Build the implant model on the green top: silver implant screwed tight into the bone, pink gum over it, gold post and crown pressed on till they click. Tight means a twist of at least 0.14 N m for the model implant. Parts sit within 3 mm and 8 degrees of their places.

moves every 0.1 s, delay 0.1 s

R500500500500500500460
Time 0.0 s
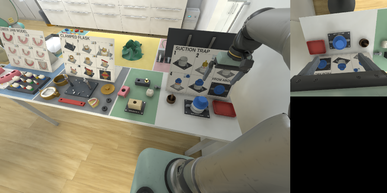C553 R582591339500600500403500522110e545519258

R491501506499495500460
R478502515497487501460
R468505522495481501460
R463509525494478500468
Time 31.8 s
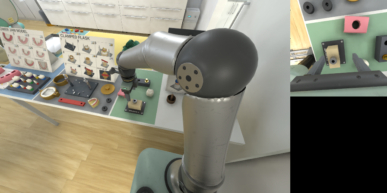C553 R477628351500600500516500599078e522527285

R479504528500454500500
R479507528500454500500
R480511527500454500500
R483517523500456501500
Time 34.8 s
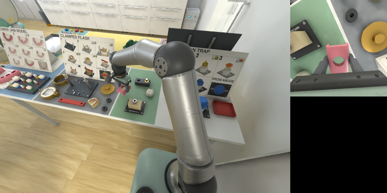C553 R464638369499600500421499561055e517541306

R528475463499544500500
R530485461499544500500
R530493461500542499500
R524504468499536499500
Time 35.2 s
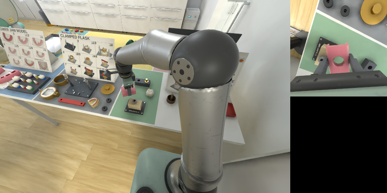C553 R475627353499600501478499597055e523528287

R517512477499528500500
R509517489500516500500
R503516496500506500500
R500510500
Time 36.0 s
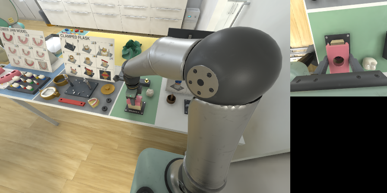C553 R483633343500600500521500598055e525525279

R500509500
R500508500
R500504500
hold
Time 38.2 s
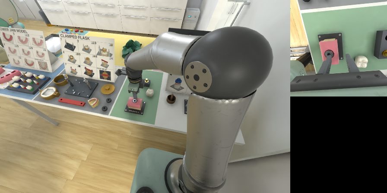C553 R486629352499600500521500598040e525526282

R518497549
R518499549
R518501548e503519534
R518503547500500499500e504521534
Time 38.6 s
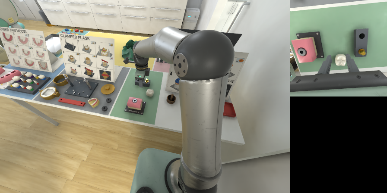C553 R494628374500600500521500598040e525532295

R516505542
R512507534
R508510521
R503512510
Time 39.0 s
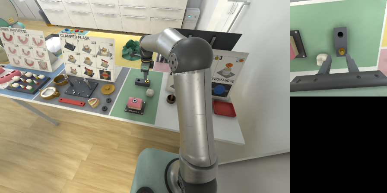C553 R501631391500600500521500598040e526541309

R500508503
hold
R500500500
hold
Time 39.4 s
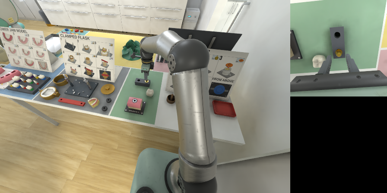C553 R501633392500600500521500598040e526543311

R500501500
R500507500
R501513500
R501516500
R500516500
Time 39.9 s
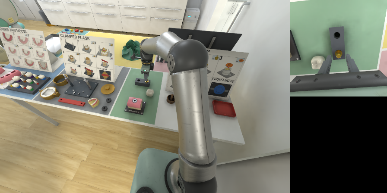C553 R501636392500600500521500598040e526544312

R500513500
R500508500
hold
R500501500
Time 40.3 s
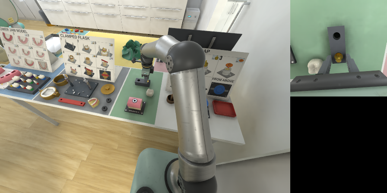C553 R501642392500600500521500598040e525545314

R500500500500500501460
hold
hold
hold
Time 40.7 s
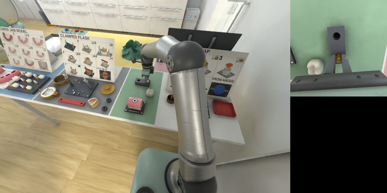C553 R501642392499600500521500598016e525545314

hold
hold
R499486498
R498471494
R493467479
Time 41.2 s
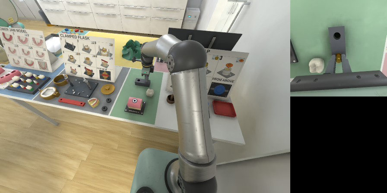C553 R501638391499600500521500598016e525544313

R487471465
R483477457
R483483454
R482488452
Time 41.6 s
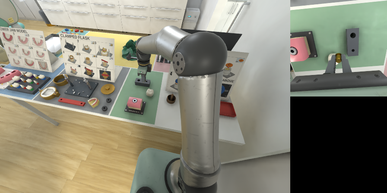C553 R495626376499600501521499598016e526534300

R482491451
R482495452
R483498453
R485501459
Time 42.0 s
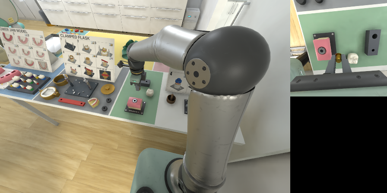C553 R487623354500600500521500598016e526526284

R488505469
R493510483
R497513494
R500509499
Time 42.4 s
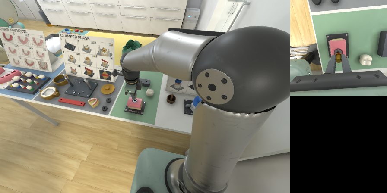C553 R483626343500600500521500598016e527524276

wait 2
R500500500
R500501500
R500503500
R500506500
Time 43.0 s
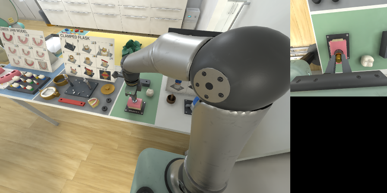C553 R483628343499600500521500598016e526524277

R500509500500500499500
R500510500
R500510500
R500510500
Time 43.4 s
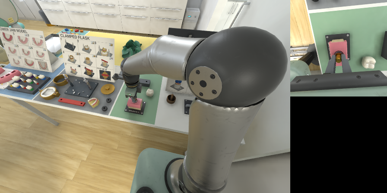C553 R483631342500600500521500598016e525525279

R500508500
R500510500
hold
R500508500
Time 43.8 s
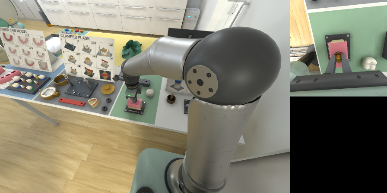C553 R483633343500600500521500598016e524525280

R500504500
R500499500
R500498500
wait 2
R500498500500500500520
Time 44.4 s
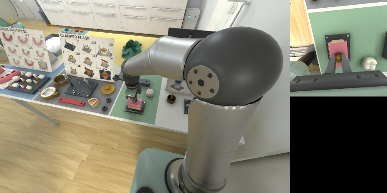C553 R483633342500600500521500598016e525525279

hold
R500498500
hold
R500493500500500500537
